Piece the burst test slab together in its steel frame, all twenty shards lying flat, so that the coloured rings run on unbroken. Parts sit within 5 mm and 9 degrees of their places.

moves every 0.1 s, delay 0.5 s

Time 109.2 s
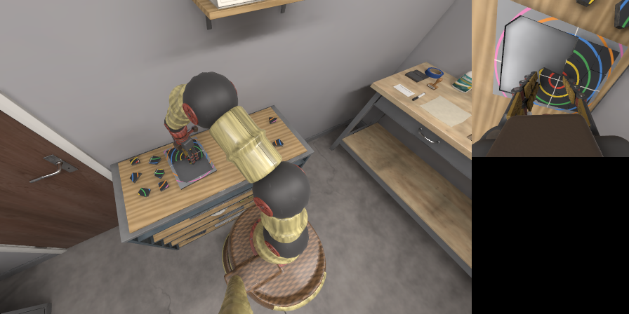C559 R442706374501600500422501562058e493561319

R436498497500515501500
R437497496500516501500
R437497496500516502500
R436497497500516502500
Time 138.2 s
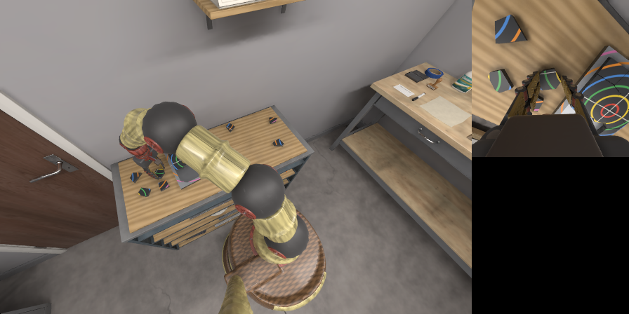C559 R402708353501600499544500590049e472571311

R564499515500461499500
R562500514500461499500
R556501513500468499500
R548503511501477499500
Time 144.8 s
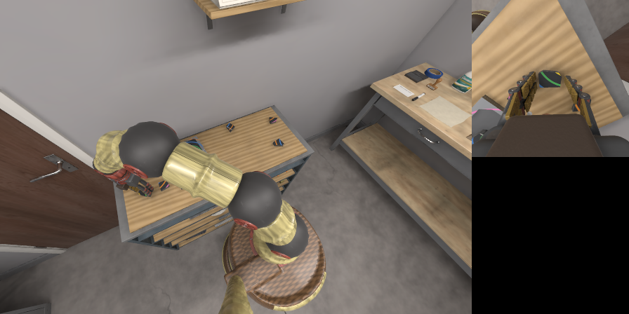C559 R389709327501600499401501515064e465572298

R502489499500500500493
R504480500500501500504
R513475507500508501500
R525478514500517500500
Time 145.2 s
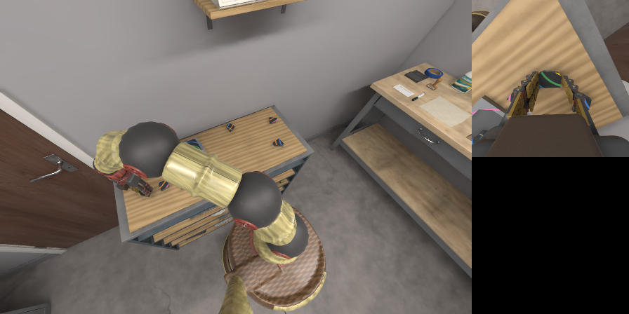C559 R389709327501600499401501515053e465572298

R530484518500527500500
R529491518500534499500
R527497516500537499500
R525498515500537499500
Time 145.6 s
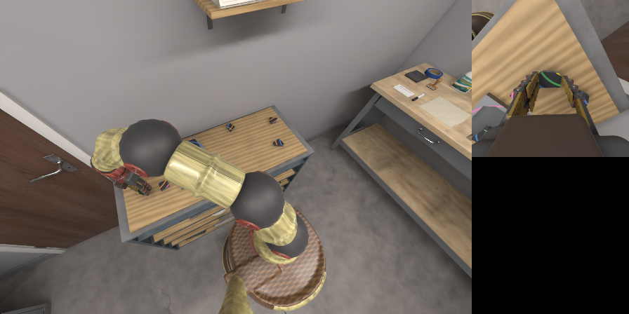C559 R391703328500600499402500519053e469567298

R525498515501537499500
R526498515501537500500
R526498515500537500500
R526498515500537500500
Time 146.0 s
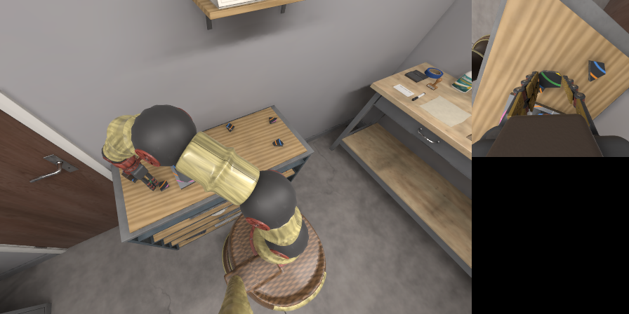C559 R402699335500600499421501561053e475562300

R525498516500537500500
R526498515500537499500
R526498515500537499500
R526498515501537499500
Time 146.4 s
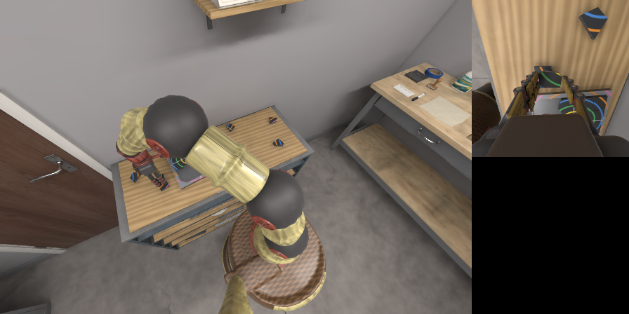C559 R413699342500600499470501595053e481559303

R527499515500537500500
R527499516500536500500
R529500517500531500500
R530502517501525500500
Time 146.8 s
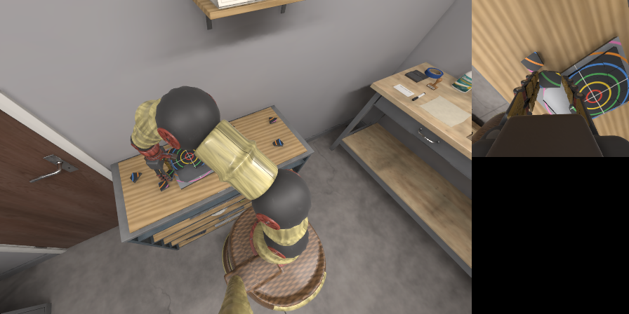C559 R422699348501600499517500599053e486557305

R524504513501515500500
R515504508
R506503503500501499500
hold
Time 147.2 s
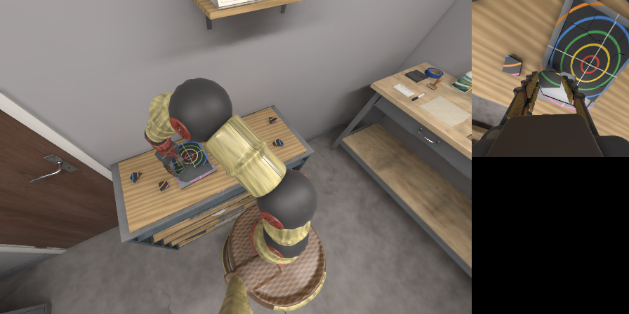C559 R435700356500600499567500575053e491556308

hold
hold
hold
hold
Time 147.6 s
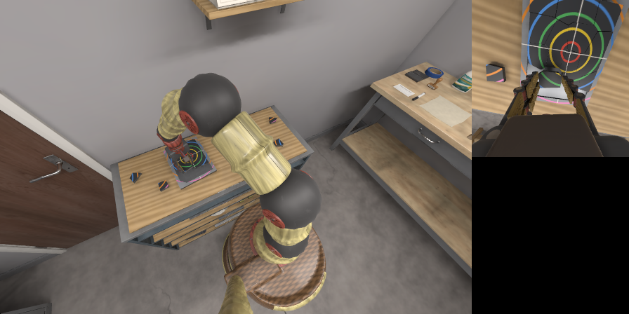C559 R440702359501600499573500568053e494556311

hold
hold
hold
R501500500500500501500
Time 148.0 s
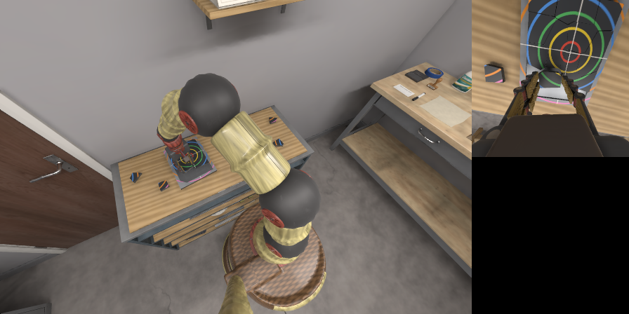C559 R440702359501600500573499568053e494556311

R501501500
R502503500500501501500
R501504500
R501504501
R500503503
R501502502
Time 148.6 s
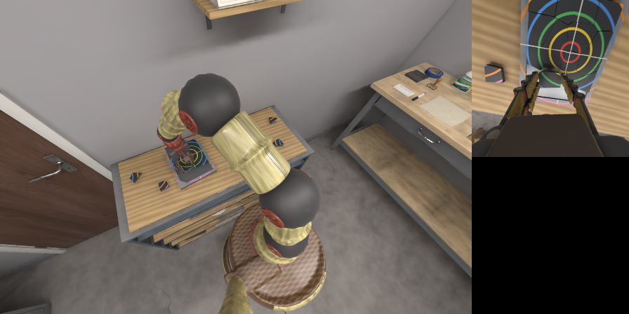C559 R440703359500600500573500568053e493556311

R502501501
R502500500
R501499499501500500510
R501499499501500500506
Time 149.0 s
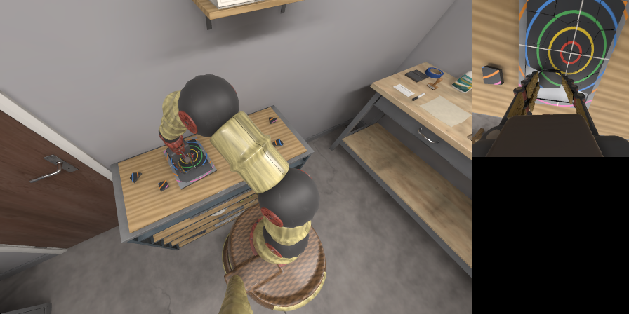C559 R439705360500600500574500568053e493558312

hold
hold
hold
hold
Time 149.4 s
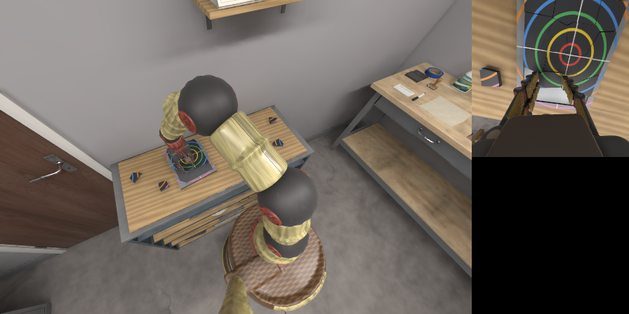C559 R440706360500600500574500567053e492558312

hold
hold
R498490499
R492483498
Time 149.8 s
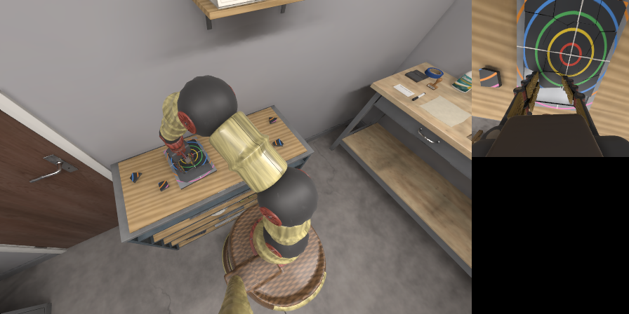C559 R440706360500600500574500567057e492558312

R472484494500499500500
R453492490499498500511
R438498489499497500500
R434499488500497500500
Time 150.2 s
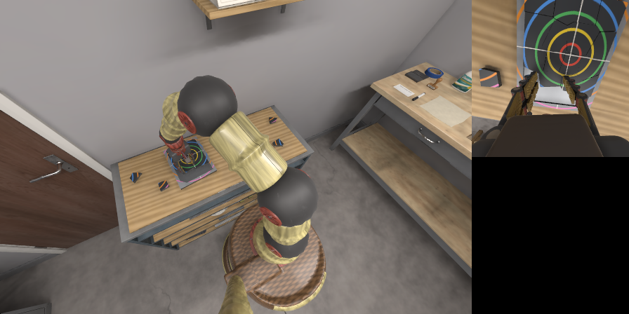C559 R439704360500600500574500567059e493558312

R434498487500497501500
R435497487500496501500
R436497488500496501500
R437498488500496501500
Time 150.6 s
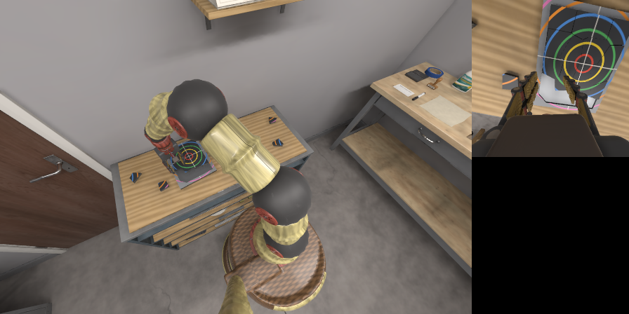C559 R421701357501600500572500569059e484561311

R443501490
R453503491499498502500
R470506494
R485506497
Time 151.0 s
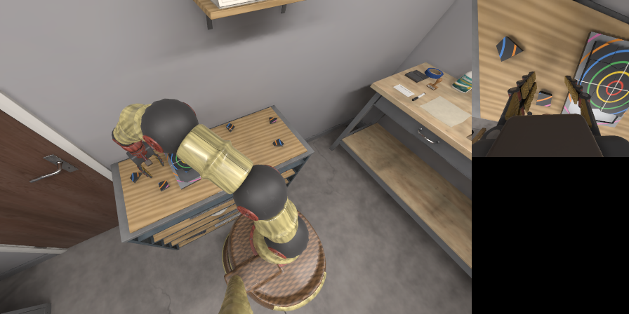C559 R390701351502600500568499573070e469571309

R496504499
hold
hold
R502502500501500500500
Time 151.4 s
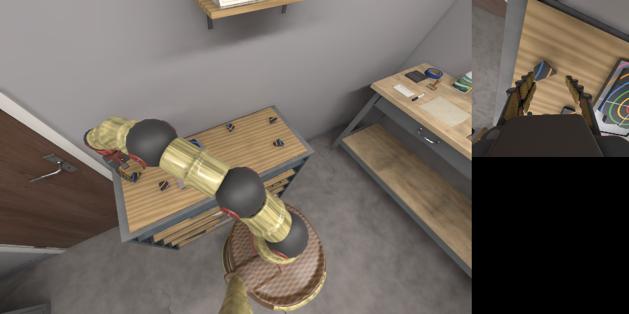C559 R374703348501600499566500575070e458583309

R502507501501499500500
R502509500
R502506500501500501482
R502503500
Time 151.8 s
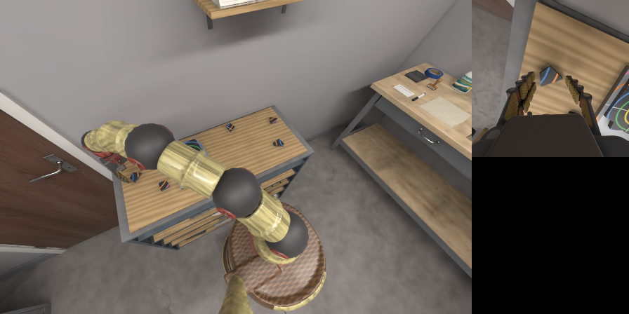C559 R372705348500600499566501575070e456585309

R502500499
R501499500500500500500
hold
hold
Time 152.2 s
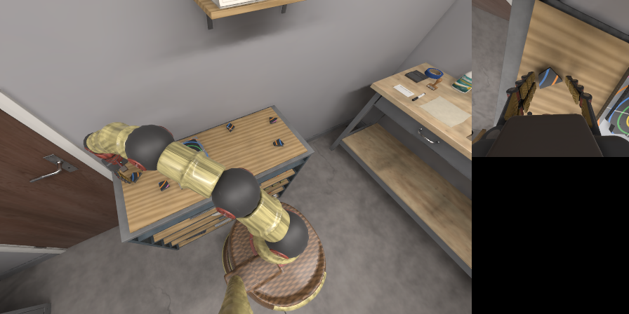C559 R372709348500600500566500575070e456587309

R502498499
hold
hold
R502498499500500500493
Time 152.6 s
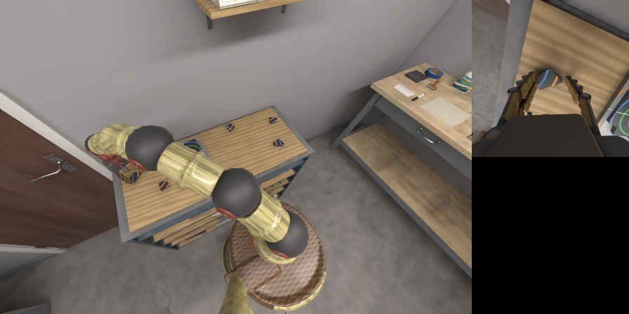C559 R372709349500600500566500575061e456587309

R501498500500500500504
hold
hold
R502498499
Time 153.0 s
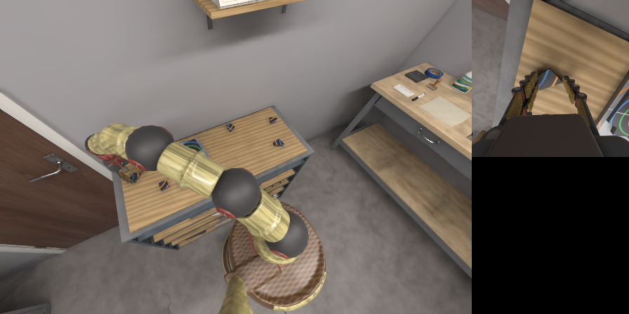C559 R372709349500600500566500575057e456587309

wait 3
R502489499
R504480499500501500500
R515474500500508501500
R528476501500517500500
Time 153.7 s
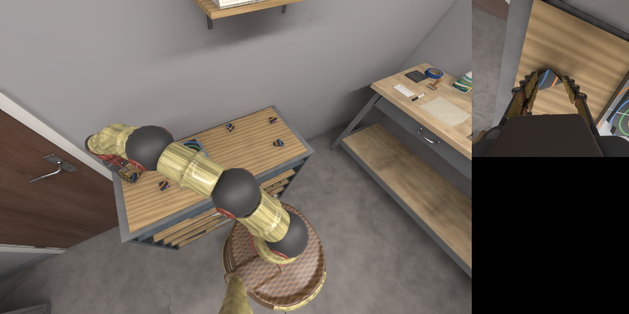C559 R372709349500600500566499575057e456587309

R534483501499526500500
R532490500499533500500
R530497500500536499500
R529498500500536499500
R530498500500536499500
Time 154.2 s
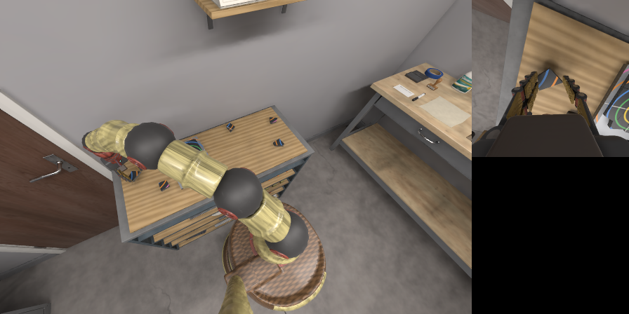C559 R378701349500600501574500567057e462579308

R530497500500537500500
R530498500500537500500
R530498501500537500500
R530498501500536499500
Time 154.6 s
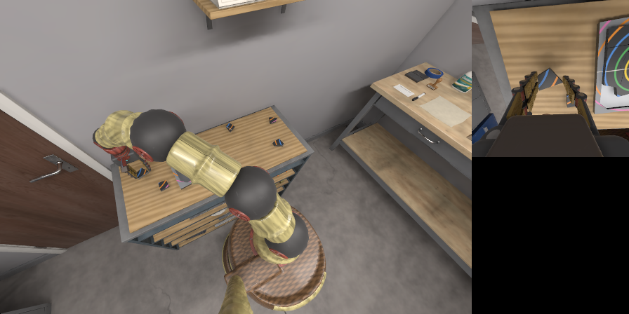C559 R388699349500600500596500529057e468571307

R529498500500536499500
R529498500500536500500
R530498500500537500500
R531498500500537500500
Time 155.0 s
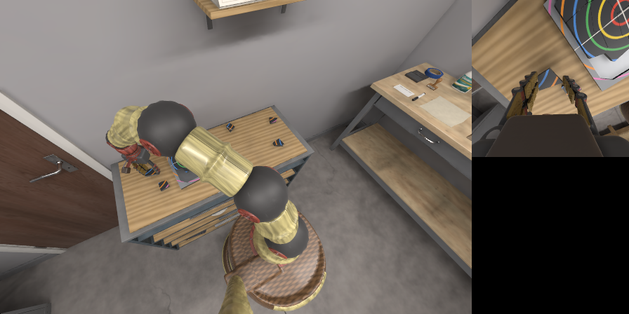C559 R400699349500600500597500476057e475565307

R531499500500535499500
R534501501500531499500
R534502501500524500500
R527504500500514500500
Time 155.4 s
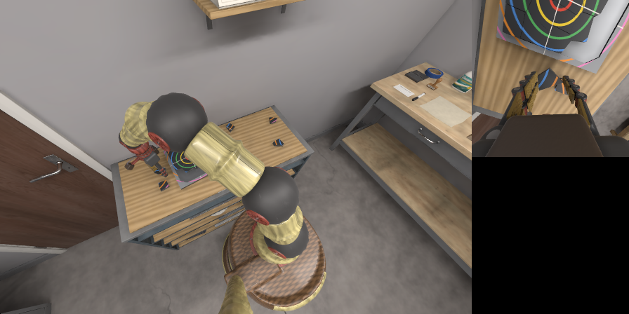C559 R414699350501600500566499425057e481561306

R516504499
R507503500500501499500
hold
hold
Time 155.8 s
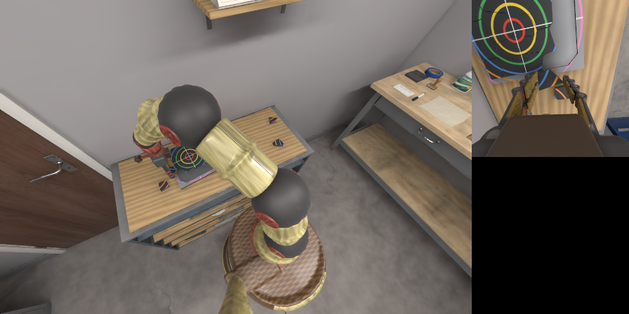C559 R425700350501600500530499405057e488557306

hold
hold
hold
hold
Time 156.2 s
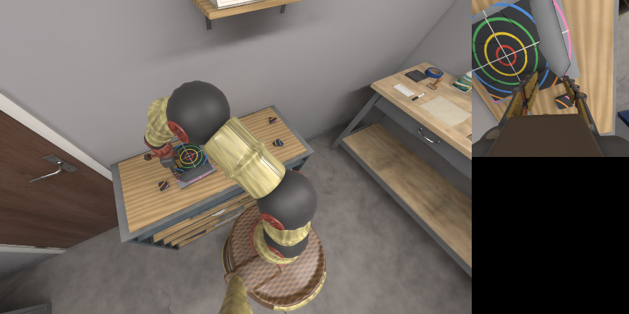C559 R431702350502600499522499402057e489557307

hold
hold
R501500499
R501501499500501501500
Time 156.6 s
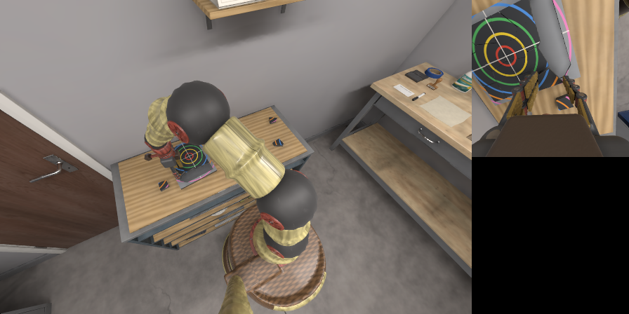C559 R431702350502600499522499403057e489557307

R501503499
R502504500
R502504501
R502503502
R501501501
R501501500
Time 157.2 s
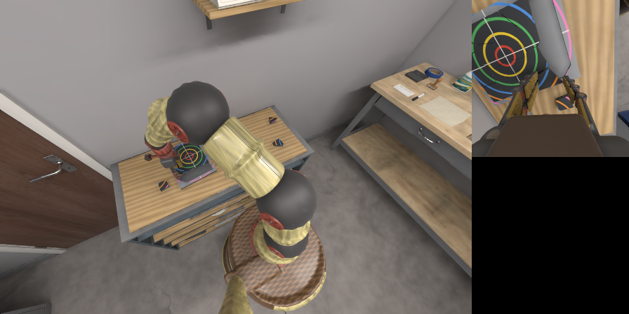C559 R431703350501600499522499402057e489557307

hold
R502499499500500500510
R502499499500500500505
hold
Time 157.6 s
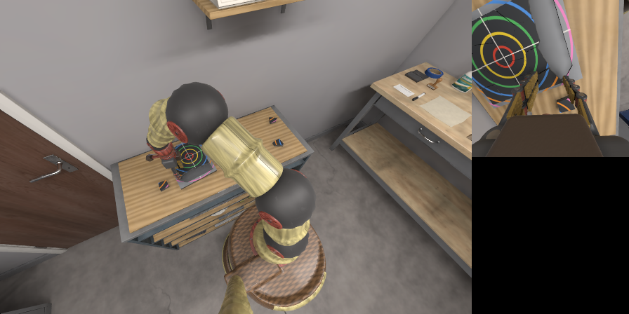C559 R431705351501600499521499402057e488558308

R501498500
hold
hold
hold
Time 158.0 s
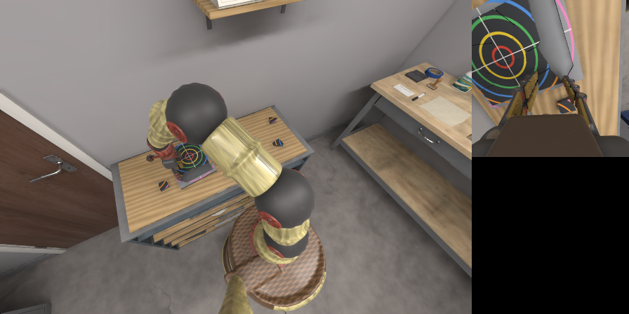C559 R431706351501600499521499402057e488559308

hold
R500490498
R495483494501499501500
R480484482501494501500
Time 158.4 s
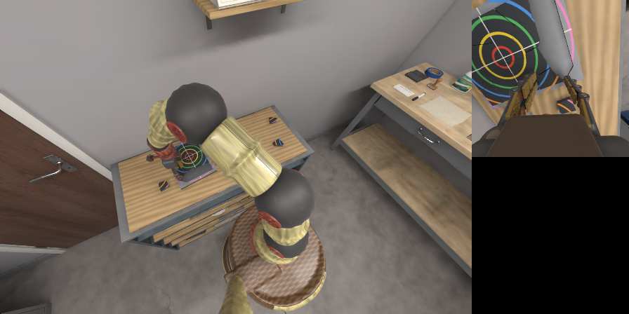C559 R431706351501600499521499402062e488559308

R466493470500488500495
R460500467500485500500
R464504472500487500500
R477506482500492501500
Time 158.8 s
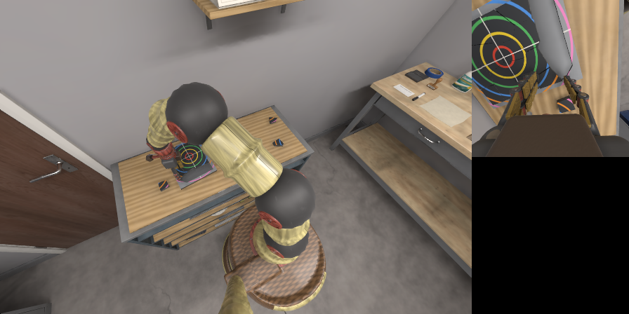C559 R430703350501600500522500402062e489557306

R490507490499496501500
R499504496
R501500499500500501500
hold
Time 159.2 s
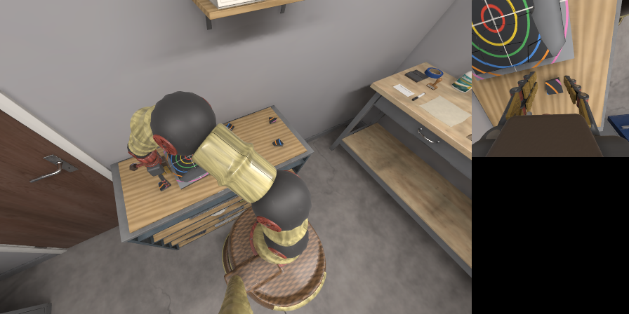C559 R415702338502600501539500408058e481559301

hold
hold
hold
R502503500499501500500
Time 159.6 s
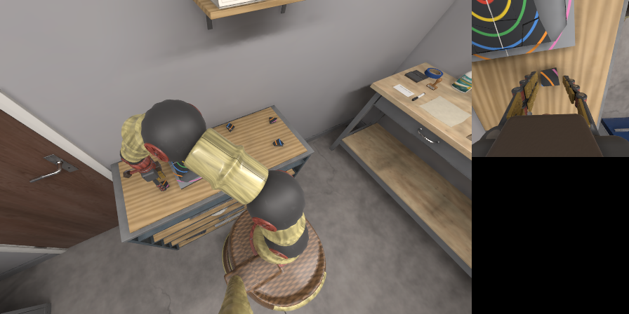C559 R412705335501600500542500409057e479561301

R501507500499502500500
R501508500
R501506500500501500482
R502503500
R501500500
